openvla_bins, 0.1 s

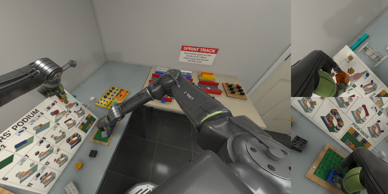R -237 214 661, 3 72 70, -97 -14 19, 0, tips 15 39 123, 16 57 125, 7 44 72, -10 40 64, -21 39 57. L -435 3 563, 0 72 70, 91 29 -30, 13, tips 14 -29 124, 15 -69 125, 6 -45 62, -10 -43 56, -22 -42 51. Base. Camera 1437, 0 -71 -70

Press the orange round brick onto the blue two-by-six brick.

134 120 117 128 122 122 66 128 124 128 128 132 128 128 128 128 128 128 128 128 128 128 136 133 132 128 126 126 0 128 128 128 128 128 128 128 128 128 128 128 128 128 128 128 128 128 128
